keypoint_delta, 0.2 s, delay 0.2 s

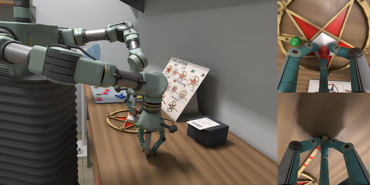R 61 402 663, 0 100 0, -96 0 -28, 7, tips 0 -17 146, 6 6 144, -6 6 143. L 4 369 936, 0 100 0, -80 0 60, 27, tips 0 22 146, 19 -10 146, -19 -11 146. Base. Camera 418, 2 28 96, 100 -6 0

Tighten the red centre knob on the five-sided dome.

R500500500494500498507500502t500515492i494489493m505494496 L500500501486500456514500545t500504501i502498500m498499501 B500500500
